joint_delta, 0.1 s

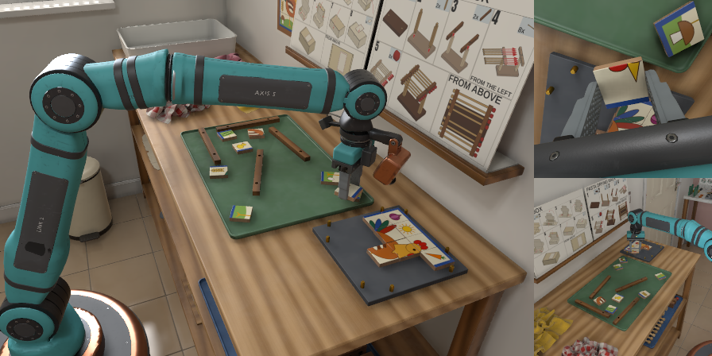R joints 32 17 80 1 83 41, 717 -401 83, 0 1 -100, 95 30 1, 48. Camera 69 -945 646, 51 67 -55, 80 -61 0

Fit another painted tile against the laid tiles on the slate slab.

R559540443495515587498
